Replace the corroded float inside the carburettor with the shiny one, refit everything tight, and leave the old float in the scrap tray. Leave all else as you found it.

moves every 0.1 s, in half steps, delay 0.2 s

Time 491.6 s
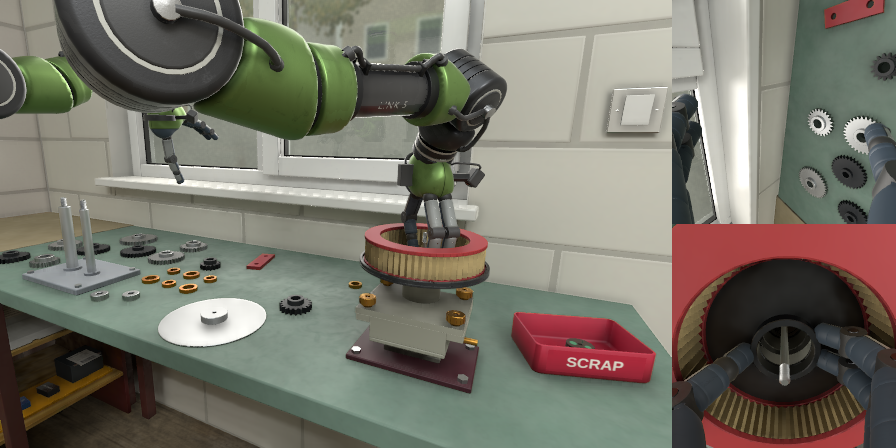C513 R534544386500600500525500403046t500468645i512532647m488532647e468486319 L413511481528572563468569435126t500575645i512426647m488426647e375485380

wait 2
R500496500
R502500501
R502506501
R501514498
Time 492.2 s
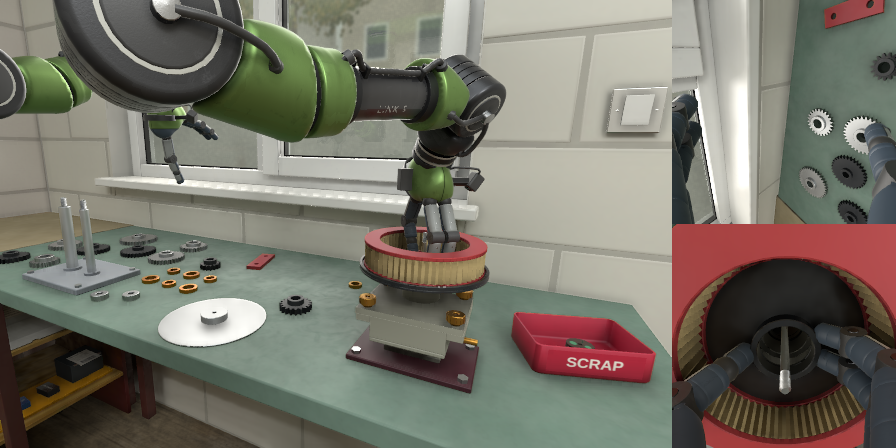C513 R534545386500600500525500403046t500468645i512532647m488532647e468486319 L413511481528572563468569435126t500575645i512426647m488426647e375485380

R499518497
R499518497
R498512499
hold
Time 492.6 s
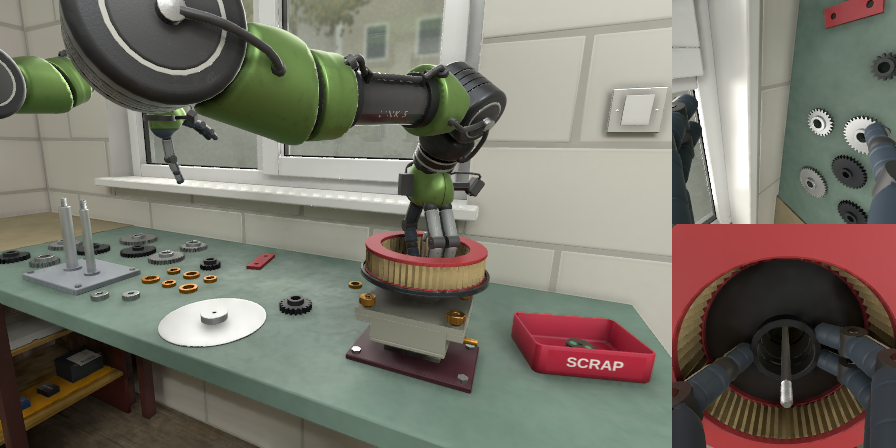C513 R534547386500600500525500403046t500468645i512532647m488532647e468486319 L413511481528572563468569435126t500575645i512426647m488426647e375485380

hold
hold
R498500499t500514497i500487497m500487497
Rt500505499i500496499m500496499
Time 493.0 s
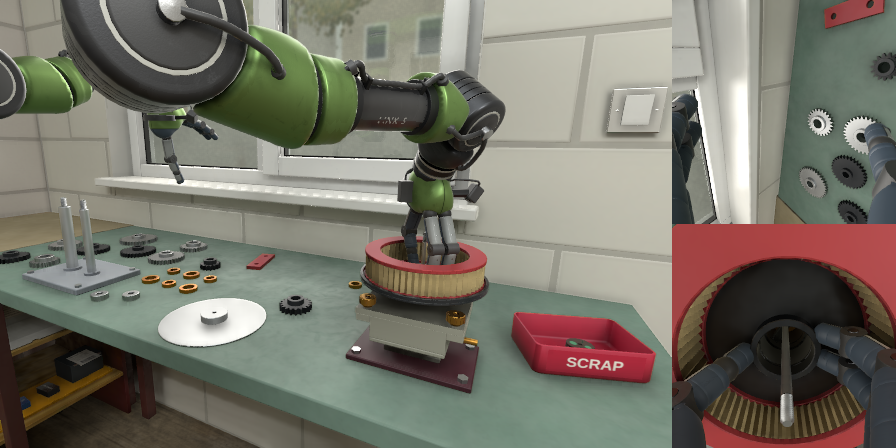C513 R534549386500600500525500403046t500468645i512532647m488532647e468486319 L413511481528572563468569435126t500575645i512426647m488426647e375485380

Rt500499500i500501500m500501500
Rt500498500i500502500m500502500
R499498497t500497500i500503500m500503500
R499494497t500496500i500504500m500504500
R499482497t500495500i500505500m500505500
R496466498
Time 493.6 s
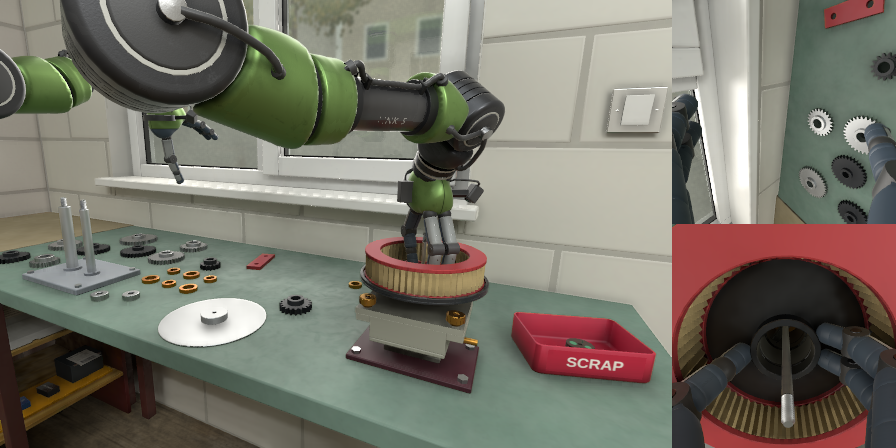C513 R534549386500600500525500403052t500465645i512534647m488534647e468486319 L413511481528572563468569435126t500575645i512426647m488426647e375485380

R496438498i500502500m500502500
R496414498
R486412501500498500500
R469428506500496500500
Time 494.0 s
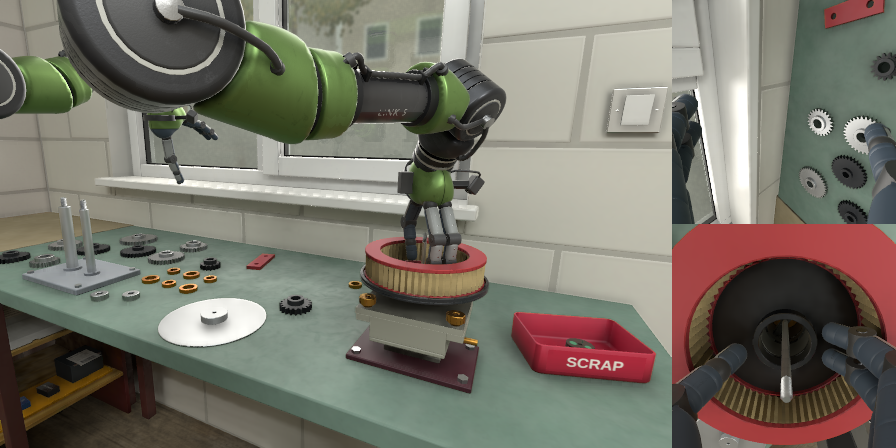C513 R534543386500600500525500403060t500461645i512538647m488538647e468486319 L413511481528572563468569435126t500575645i512426647m488426647e375485380

R437460511500492500500
R410488519500490500500
R384508525499488502500
R370518529500486500500
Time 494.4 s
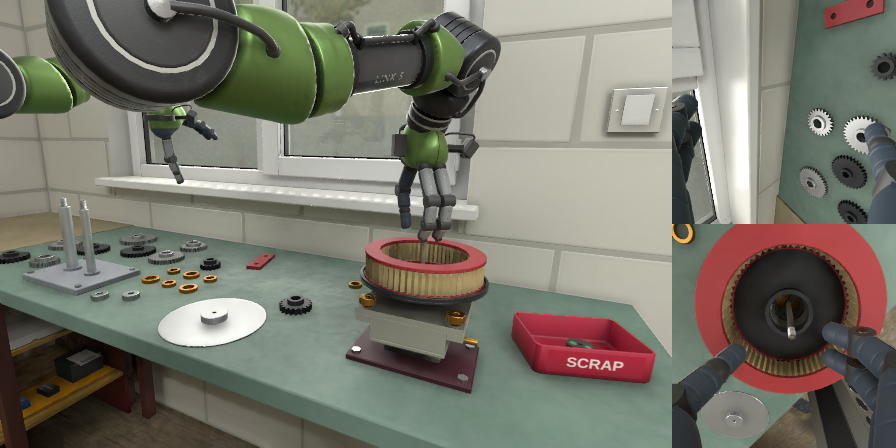C513 R528532388501600500528500404060t500461645i512538647m488538647e465486316 L413511481528572563468569435126t500575645i512426647m488426647e375485380

R363522529500484500500
R361522528502484501500
R361522528502484501500
R361524528502484501500
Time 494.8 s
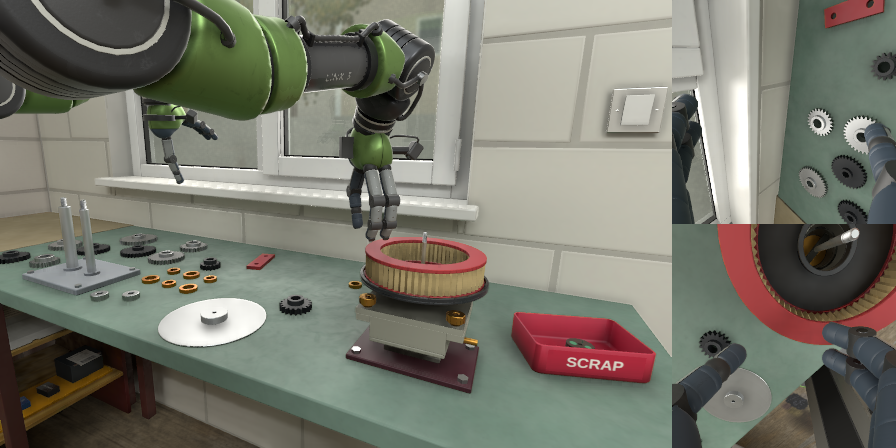C513 R510535392501600499534499406060t500461645i512538647m488538647e461485309 L413511481528572563468569435126t500575645i512426647m488426647e375485380

R360524530502484501500
R362524531501484503500
R362526531501484503500
R363532529501484503500
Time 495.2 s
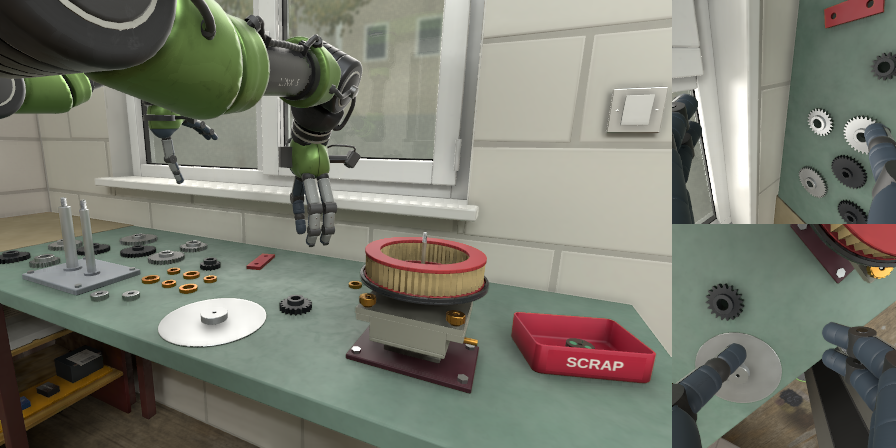C513 R487539397501600499543499410060t500461645i512538647m488538647e463483300 L413511481528572563468569435126t500575645i512426647m488426647e376485380

R367546529502486501500
R375564527502486501500
R393586523501488503500
R411604520501490503500
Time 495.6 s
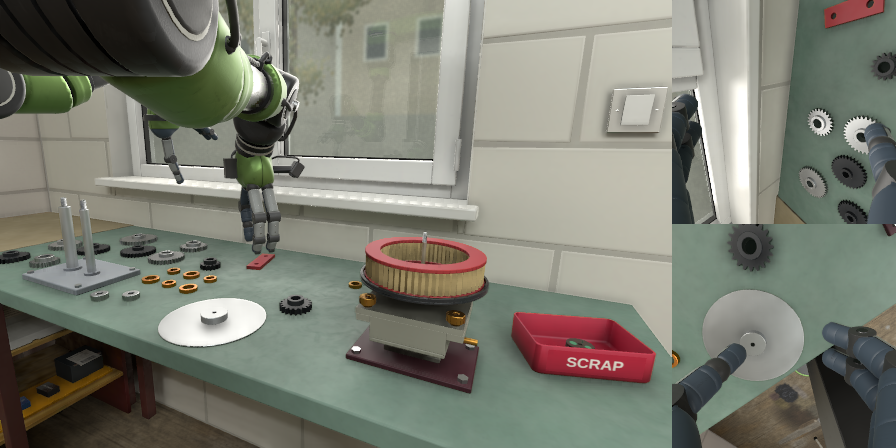C513 R462545402501600499551499414060t500461645i512538647m488538647e472484302 L413511481528572563468569435126t500575645i512426647m488426647e376485380

R435614514
R458614509502496501500
R477596504
R490570501
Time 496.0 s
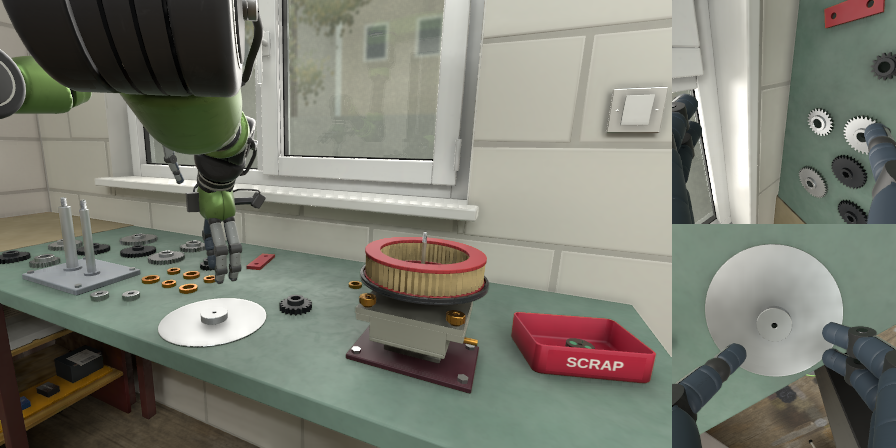C513 R448562406501600499556499417060t500461645i512538647m488538647e474485310 L413511481528572563468569435126t500575645i512426647m488426647e376485380

R496538500
hold
R499504497
hold
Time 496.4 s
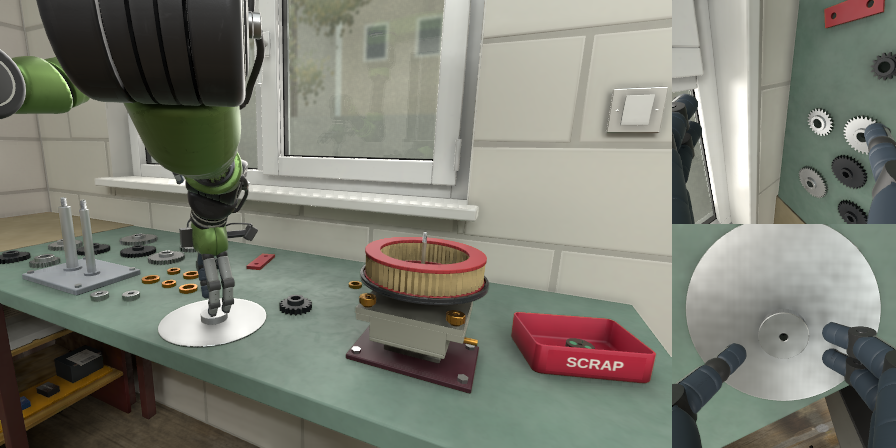C513 R446573406501600500556500417060t500461645i512538647m488538647e473486313 L413511481528572563468569435126t500575645i512426647m488426647e375485380

hold
hold
hold
R502500496
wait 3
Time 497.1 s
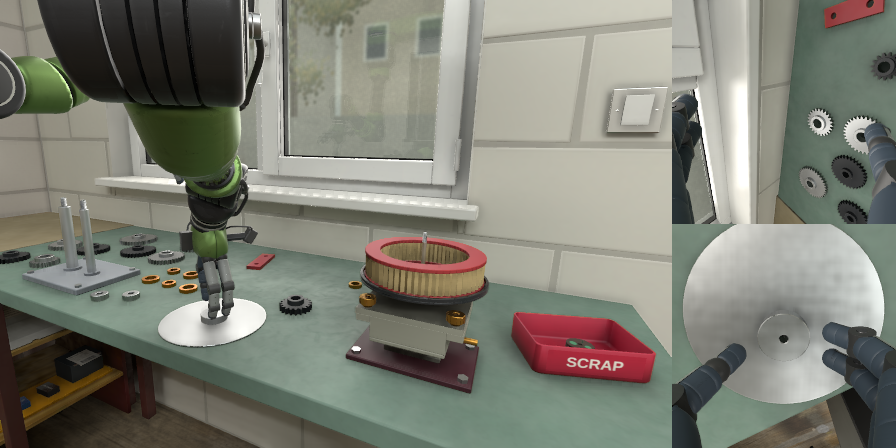C513 R446574406500600500556500417060t500461645i512538647m488538647e473486313 L413511481528572563468569435126t500575645i512426647m488426647e376485380

R500512500t500504500i500496500m500496500
R499524502t500505500i500495500m500495500
R499528502i500495500m500495500
R499522502t500505500i500495500m500495500
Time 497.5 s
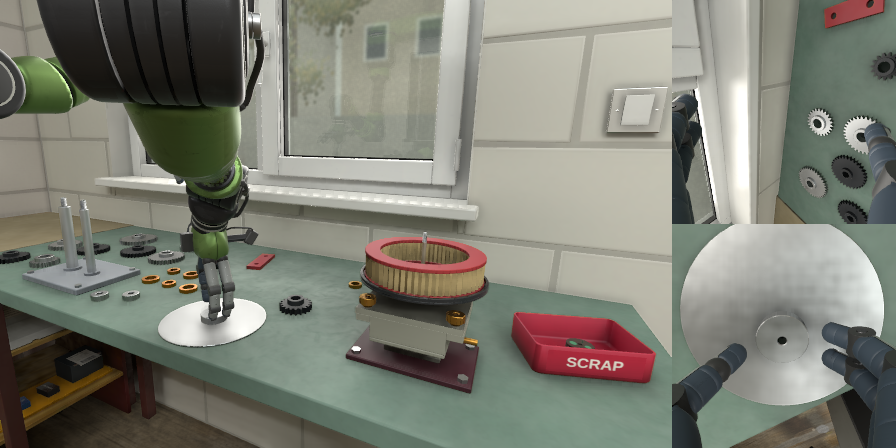C513 R446575406500600500556500417057t500462645i512537647m488537647e473486313 L413511481528572563468569435126t500575645i512426647m488426647e376485380

R500514500t500505500i500495500m500495500
Ri500495500m500495500
Rt500504500i500495500m500495500
Rt500504500i500495500m500495500
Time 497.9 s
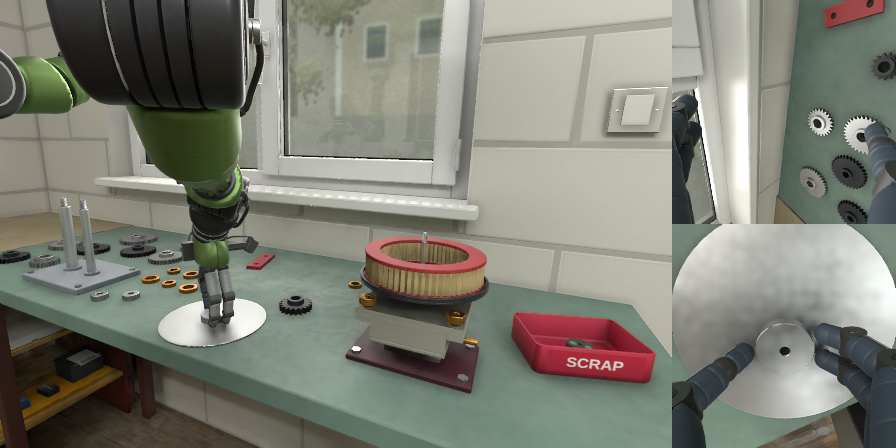C513 R446578407500600500556500417044t500469645i512530647m488530647e472486316 L413511481528572563468569435126t500575645i512426647m488426647e376485380

Rt500501500i500495500m500495500
Rt500499500i500495500m500499500
Rt500505499i500497499m500497499
R499498497t500514497i500491498m500491498
R499486497t500522493i500486496m500485496
R499468497t500522492i500484495m500484495
R500432500t500522493i500483495m500483495
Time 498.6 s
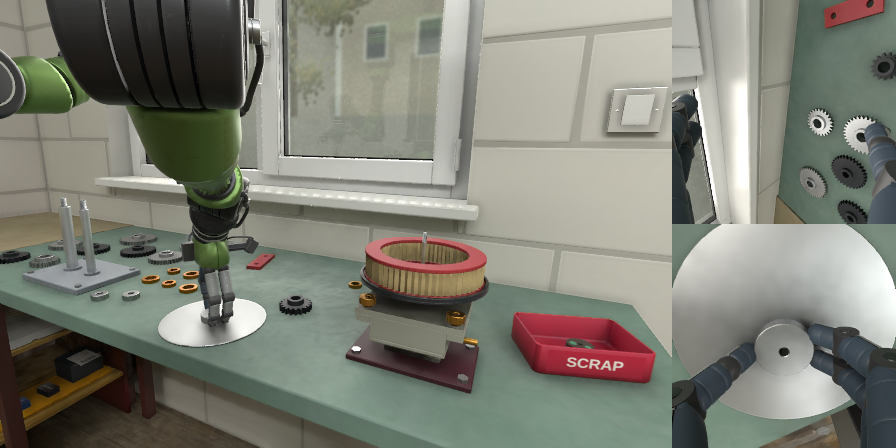C513 R446578406501600500556500417038t500471645i512526647m488527646e472486316 L413512481528572563468569435126t500575645i512426647m488426647e376485380

R500400500t500520493i500482495m500482495
R500374500
R501360498
R506356497
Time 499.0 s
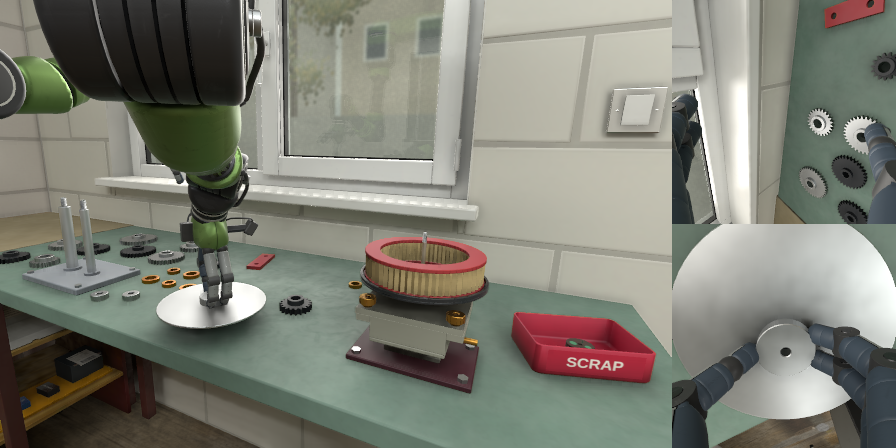C513 R446565406500600500557500417037t500473644i512527647m488527646e474486311 L413511481528572563468569435126t500575645i512426647m488426647e375485380

R517356494
R541366488499502502500
R567380482499504502500
R594404474500506500500
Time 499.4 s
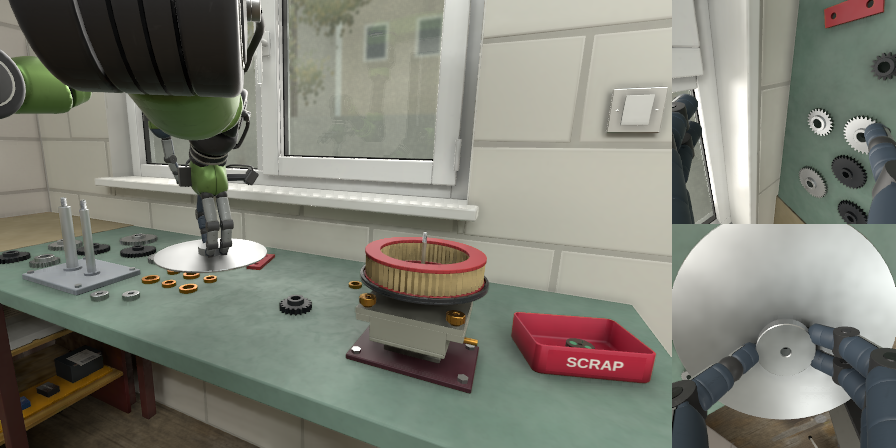C513 R447544406500600500556500417037t500473644i512527647m488527646e474485307 L413511481528572563468569435126t500575645i512426647m488426647e375485380

R615428470498506499500
R629456466498508499500
R636474465498508499500
R640490465501508498500
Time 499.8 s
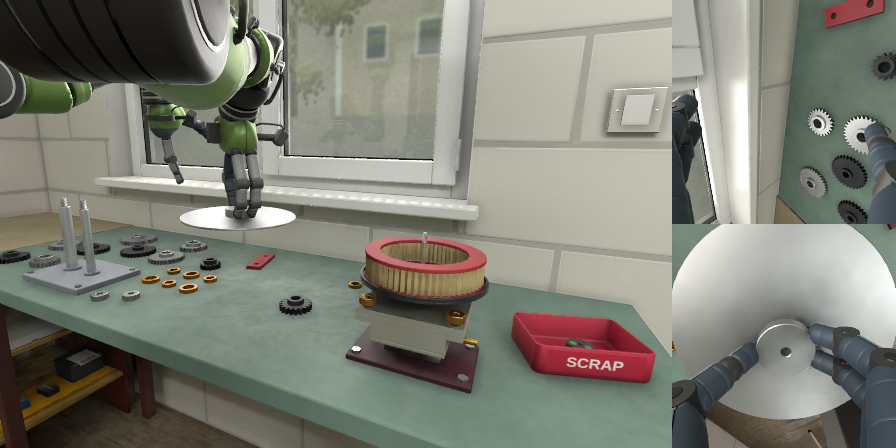C513 R466528402499600500553500415037t500473644i512527647m488527646e470484302 L413511481528572563468569435126t500575645i512426647m488426647e376485380

R640496465501508498500
R643500465501508498500
R643500465498508499500
R643500465498508499500
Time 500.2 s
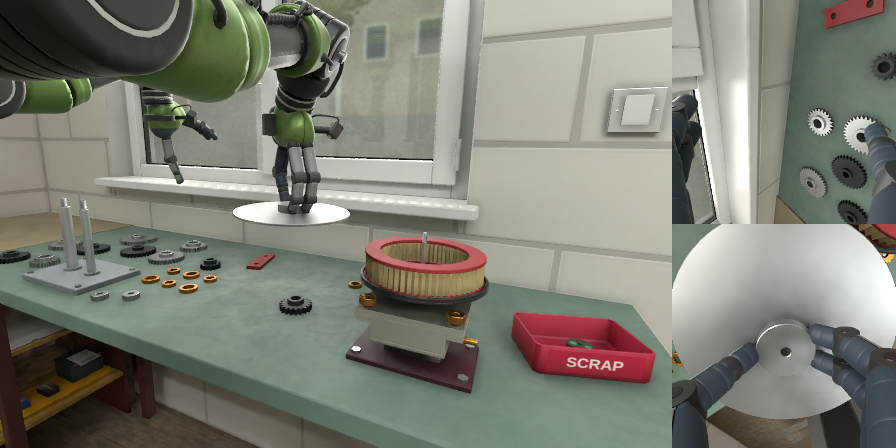C513 R489526397499600500549501413037t500473644i512527647m488527646e463484303 L413511481528572563468569435126t500575645i512426647m488426647e376485380

R643500465499508497500
R643500465499508497500
R641500464501508498500
R629500466500508500500
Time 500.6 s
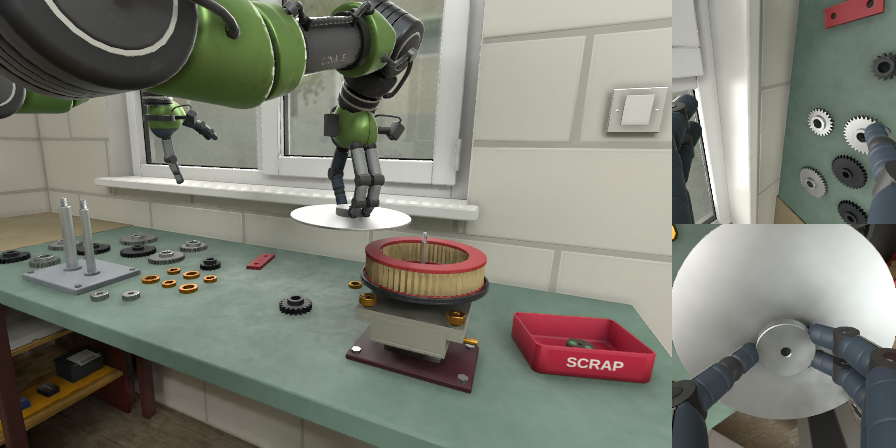C513 R509526392499600500546500411037t500473644i512527647m488527646e462485310 L413511481528572563468569435126t500575645i512426647m488426647e375485380

R609502471
R578510479498504499500
R548516488
hold
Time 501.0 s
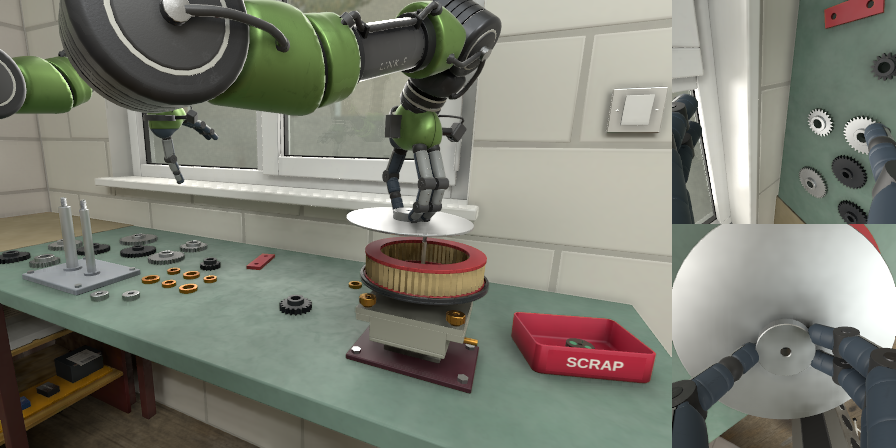C513 R531527387499600500542501409037t500473644i512527647m488527646e470486320 L413511481528572563468569435126t500575645i512426647m488426647e375485380

R506506497
hold
hold
hold
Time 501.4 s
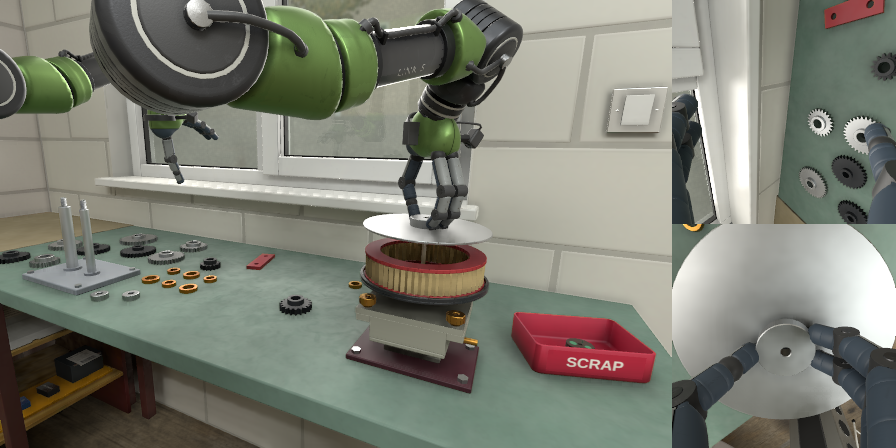C513 R534529386499600500542500409037t500473644i512527647m488527646e471486321 L413511481528572563468569435126t500575645i512426647m488426647e375485380

R501498498
R501500498
R501508498
R499518497
R499528497
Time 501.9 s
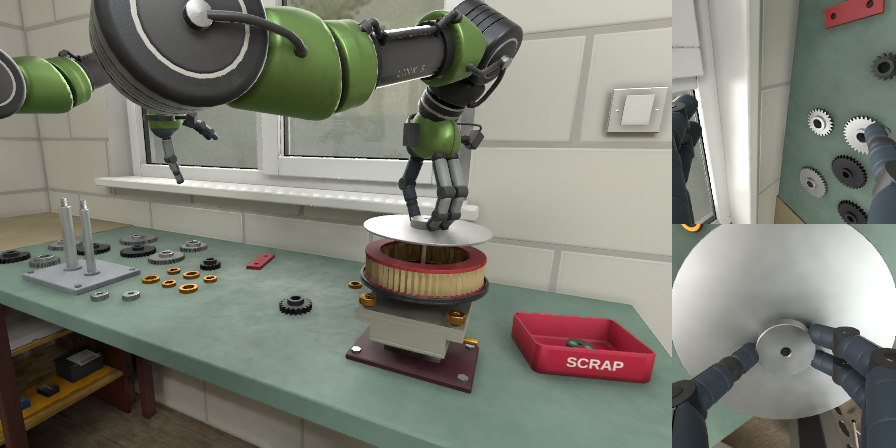C513 R534530386500600500542500409037t500473644i512527647m488527646e471486321 L413511481528572563468569435126t500575645i512426647m488426647e375485380

R499534497
R498536499
R499530497
R499520497
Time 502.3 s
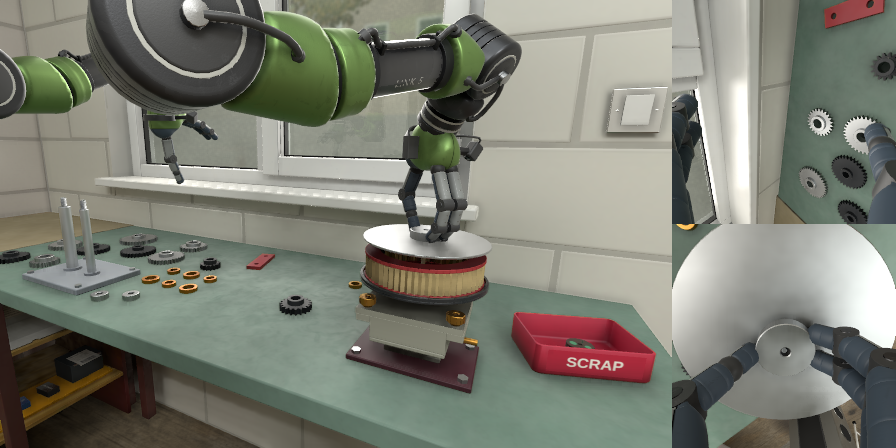C513 R534535386500600500542500409037t500473644i512526647m488527646e471486321 L413511481528572563468569435126t500575645i512426647m488426647e375485380

hold
hold
hold
R498502499t500515496i500486496m500487497
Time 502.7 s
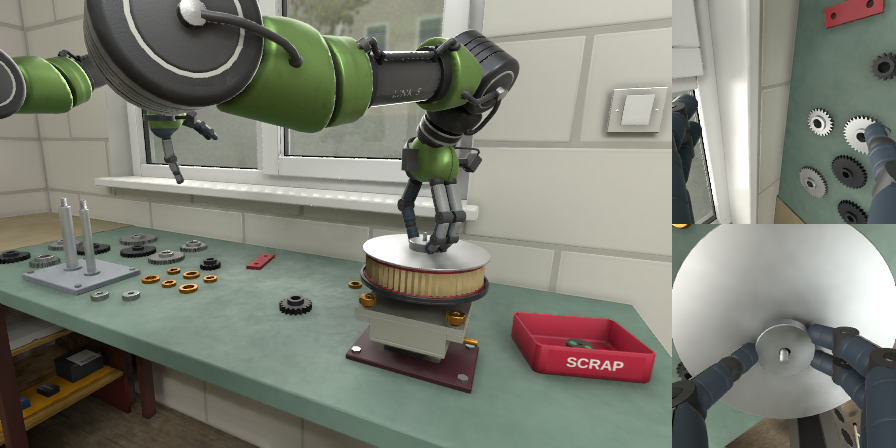C513 R534538386500600499542500409037t500472645i512526647m488527646e471486321 L413511481528572563468569435126t500575645i512426647m488426647e375485380

Rt500505499i500495499m500495499
Rt500499500i500501500m500501500
Rt500498500i500502500m500502500
R501500498t500497500i500504500m500504500
R501498498i500504500
R499486497t500498500m500503500
R499472497t500499500i500503500
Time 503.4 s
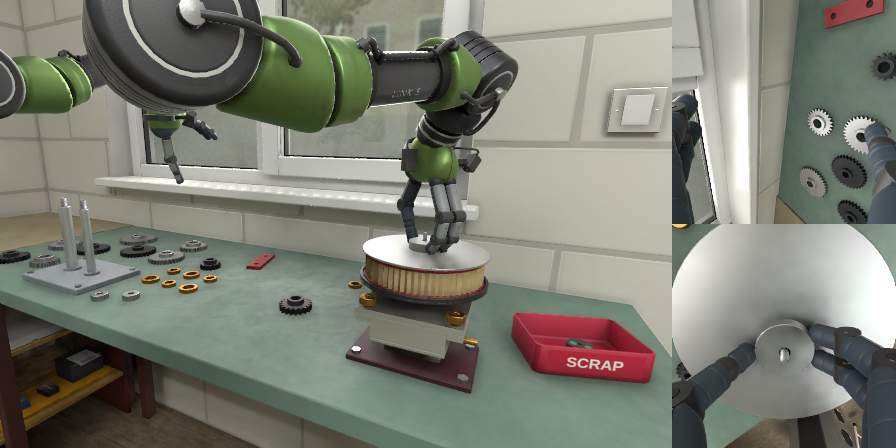C513 R534538386500600499542500409042t500469645i512528646m488529646e471486321 L413511481528572563468569435126t500575645i512426647m488426647e375485380

R500452500500502500500i500503500
R504442505500506500500i500502500m500501500
R520450522500518500500t500499500
R536470543500532500500
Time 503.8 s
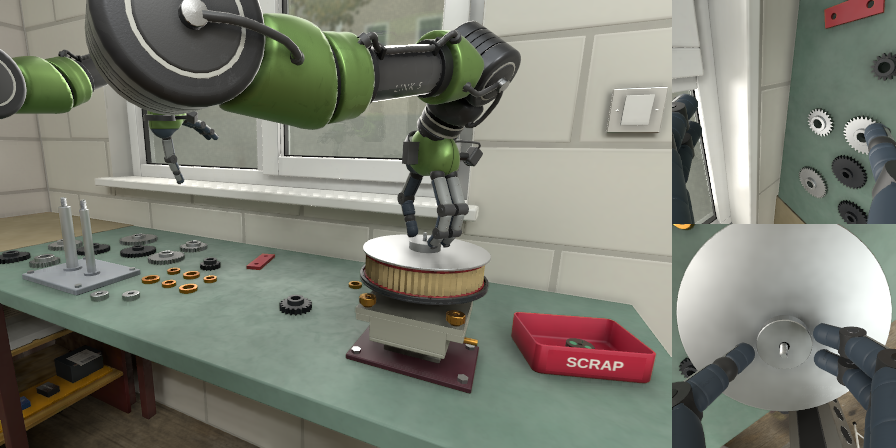C513 R534535386500600500541500409047t500468645i512531646m488531646e471486321 L413511481528572563468569435126t500575645i512426647m488426647e375485380

R556494568500550500500
R572510585501562498500
R582518596501572498500
R585522599501576498500
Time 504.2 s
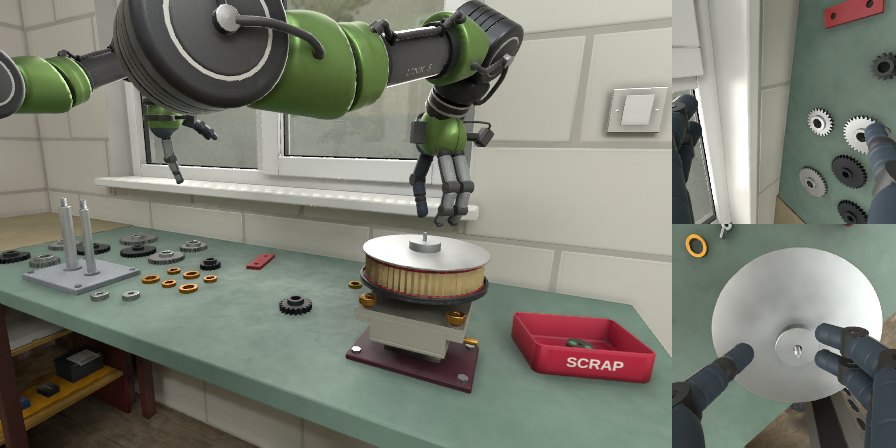C513 R541529394499600499522499403048t500467645i512532646m488532646e478486327 L413511481528572563468569435126t500575645i512426647m488426647e375485380

R583532598501574498500
R575548592501568498500
R562574573502554496500
R544598552502540496500
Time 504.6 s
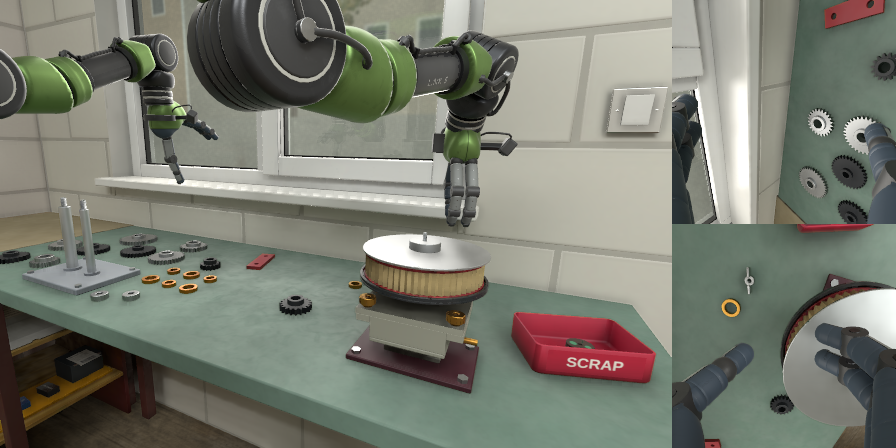C513 R553533408499600499485499401048t500467645i512532646m488532646e486484334 L413511481528572563468569435126t500575645i512426647m488426647e375485380

R525620530502524496500
R509630512
R502630501
R497622496
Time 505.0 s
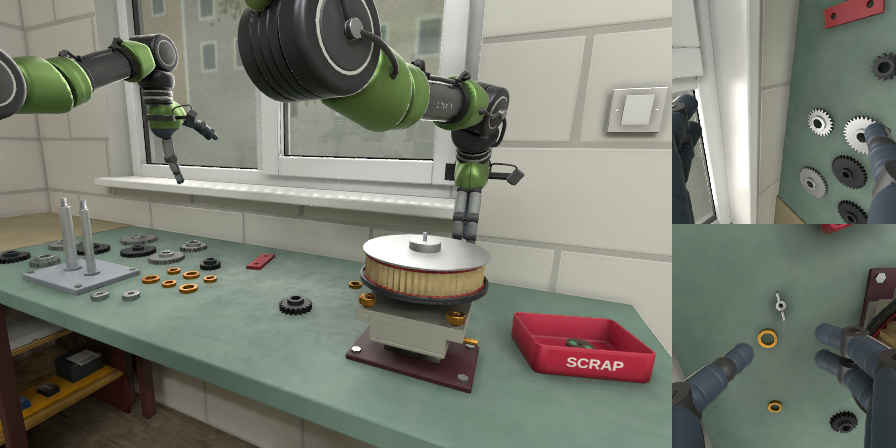C513 R562547419499600499460499408048t500467645i512532646m488532646e494481343 L413511481528572563468569435126t500575645i512426647m488426647e375485380

R497594496
R497566496
R497536496
R497516496
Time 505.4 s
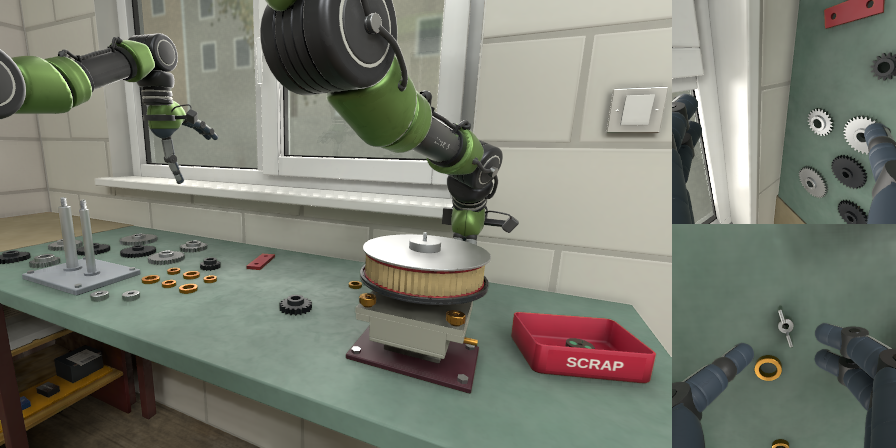C513 R562569420500600500458500409048t500467645i512532646m488532646e499478348 L413511481528572563468569435126t500575645i512426647m488426647e375485380

hold
hold
hold
hold
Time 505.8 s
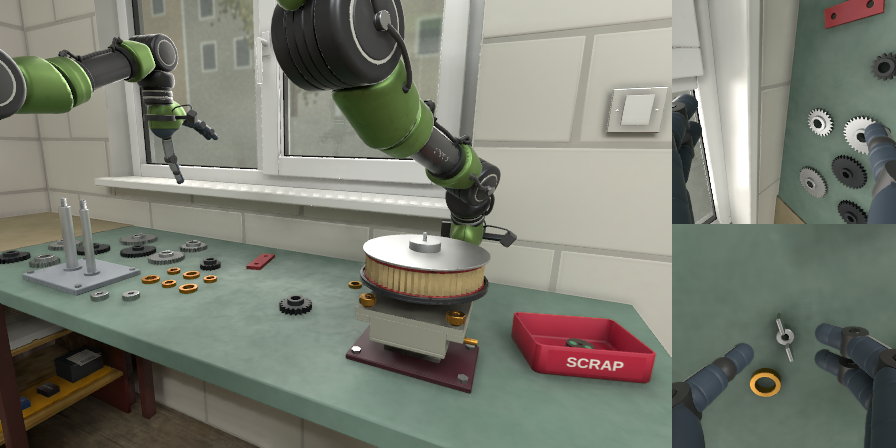C513 R562572419500600500458500409048t500467645i512532646m488532646e500477349 L413511481528572563468569435126t500575645i512426647m488426647e375485380

hold
hold
R498496499
hold
hold
R498498499
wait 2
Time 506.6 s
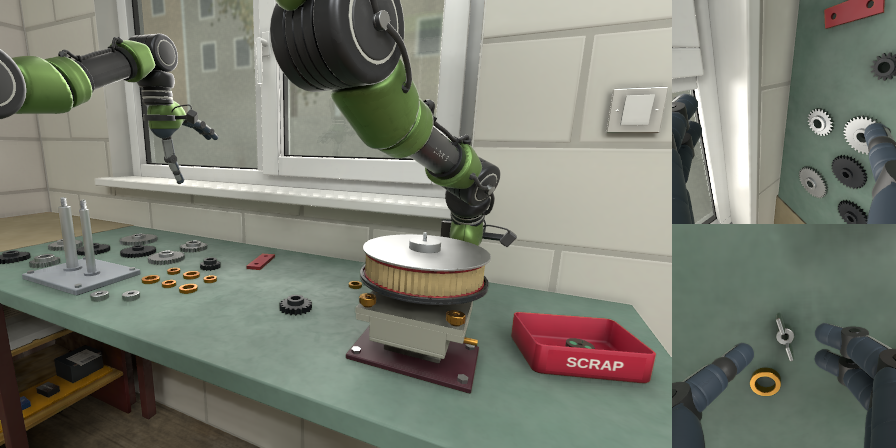C513 R562572419500600500458500409048t500467645i512532646m488532646e499477349 L413511481528572563468569435126t500575645i512426647m488426647e375485380

Rt500507500i500492500m500495500
R498498499t500509500i500490500
Rt500504500i500495500
Rt500504500i500496500m500496500
Ri500497500m500496500
Rm500496500
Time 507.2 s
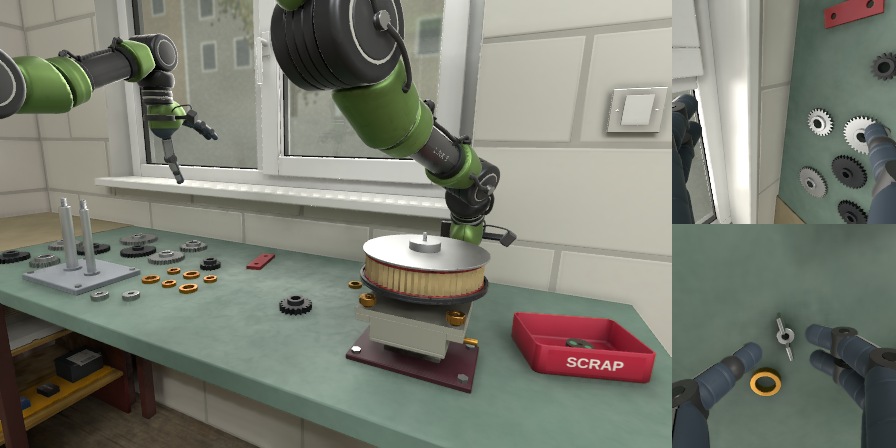C513 R562572420500600500458500409036t500474645i512525646m488527646e499477349 L413511481528572563468569435126t500575645i512426647m488426647e375485380

Ri500498500m500498500
Rt500508498i500494499m500494499
Rt500503500i500498500m500498500
Rt500510497i500492498m500492498
